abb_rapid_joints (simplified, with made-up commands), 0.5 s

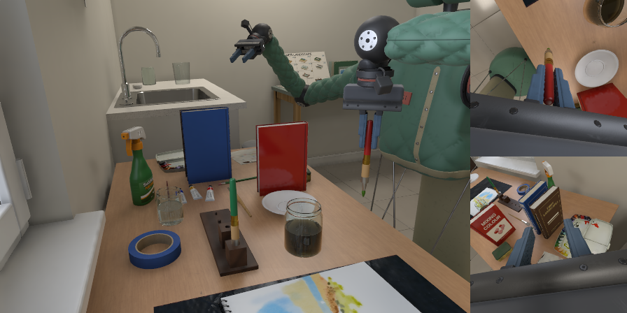R joints -14 71 50 132 100 -64 -1, 558 -469 373, 74 52 -43, 58 -82 1, 45. L joints 113 61 -99 131 -74 91 -66, 557 238 222, 0 -1 -100, 70 -72 1, 13. Torso joints 494. Base. Camera 1076 780 439, -34 -88 -32, -93 38 -4
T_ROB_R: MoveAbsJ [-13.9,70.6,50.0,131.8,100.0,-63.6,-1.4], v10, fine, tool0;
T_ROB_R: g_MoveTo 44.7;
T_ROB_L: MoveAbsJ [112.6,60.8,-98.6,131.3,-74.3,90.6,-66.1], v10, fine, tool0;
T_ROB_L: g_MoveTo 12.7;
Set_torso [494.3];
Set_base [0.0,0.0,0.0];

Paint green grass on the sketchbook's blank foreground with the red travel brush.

T_ROB_L: MoveAbsJ [109.7,66.4,-101.0,121.7,-79.8,91.3,-81.1], v300, fine, tool0;
T_ROB_L: g_MoveTo 0.0;
